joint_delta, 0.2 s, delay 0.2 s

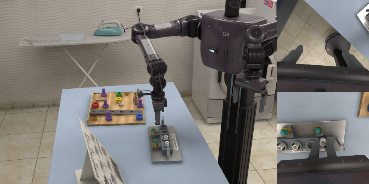R joints 89 30 -109 98 -71 -4 15, 455 -114 963, -1 0 -100, -61 -79 1, 18. L joints -11 129 15 119 -69 33 135, 401 346 1197, 0 0 -100, 0 -100 0, 110. Torso joints 855. Base. Camera 1603 1032 1861, -60 -68 -42, -74 67 -2

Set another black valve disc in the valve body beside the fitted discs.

R471407511436502493532494 L500500501501500500502500 B500500500
